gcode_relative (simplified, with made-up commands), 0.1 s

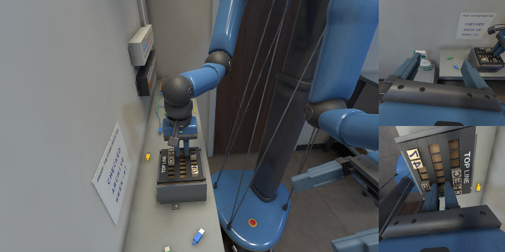R 468 94 125, -3 -8 -100, 93 -36 0, 17. L 402 455 292, 84 -33 -42, -43 -89 -16, 94. Base. Camera 620 515 552, -32 -74 -59, -91 42 -3

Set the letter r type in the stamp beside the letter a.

T1 G91 G1 X0.3 Y0.3 Z-2.8 A0.0 B0.0 C0.0 S13.3
